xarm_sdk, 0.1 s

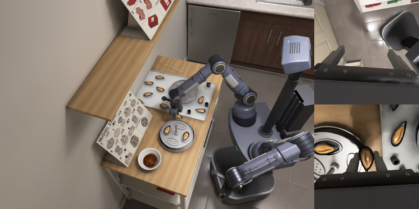R 517 -230 81, 0 0 -100, -57 -82 0, 36. L 377 343 181, 6 -6 -100, -70 -71 0, 110. Base. Camera 664 682 1503, -2 -59 -81, -98 16 -10
right.set_servo_cartesian([517.3, -229.9, 81.0, 179.9, -0.2, -34.9])
right.set_gripper_position(276)
left.set_servo_cartesian([376.8, 343.3, 180.8, -179.9, -5.1, -44.5])
left.set_gripper_position(850)
base.move(0.0, 0.0, 0.0)

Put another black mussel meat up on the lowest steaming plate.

right.set_servo_cartesian([513.0, -185.0, 76.4, 179.9, -0.1, -35.0])
right.set_gripper_position(250)
left.set_servo_cartesian([376.8, 343.4, 180.8, -179.9, -5.0, -44.5])
base.move(-0.1, 0.1, 0.0)
